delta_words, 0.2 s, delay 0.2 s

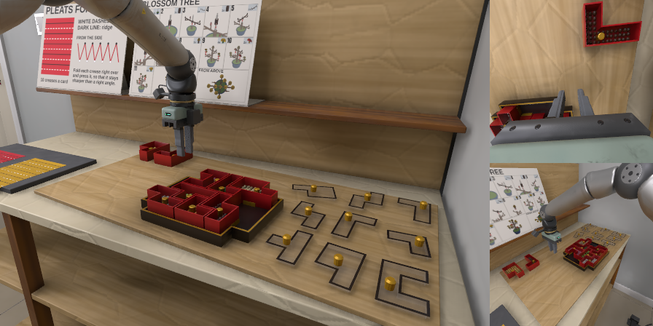R -158 258 830, 0 100 0, 49 0 87, 24. Base. Camera 346, 0 33 94, 100 -1 0

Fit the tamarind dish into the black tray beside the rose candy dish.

R left 61 down 9 away 69 tipaway 0
